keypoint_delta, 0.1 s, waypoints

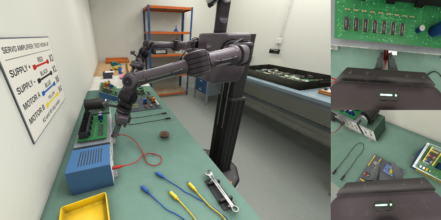R -252 279 1193, -41 74 -53, -79 0 61, 32. L -247 445 665, -37 92 -13, -32 0 95, 12. Base. Camera 505, 0 43 91, 100 0 0

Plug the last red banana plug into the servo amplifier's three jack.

R500500500 L503500500494500515504500484 B500500500
